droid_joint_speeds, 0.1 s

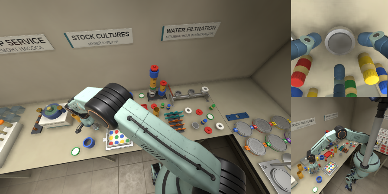R joints -52 60 69 -5 47 22, 372 505 51, 0 1 -100, 83 55 1, 58, tips 0 -37 146, 32 18 147, -32 18 146. Torso joints 307. Base. Head -9 54. Camera 42 199 770, 58 -9 -81, -15 -99 0

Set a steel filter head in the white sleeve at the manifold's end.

[0.00, 0.11, -0.06, 0.00, -0.04, 0.00, 0.59, 0.000, 0.000, 0.000, 0.000, 0.000, 0.000, 0.000, 0.000, 0.000, 0.000, 0.000, 0.000, 0.00, 0.00, 0.00]
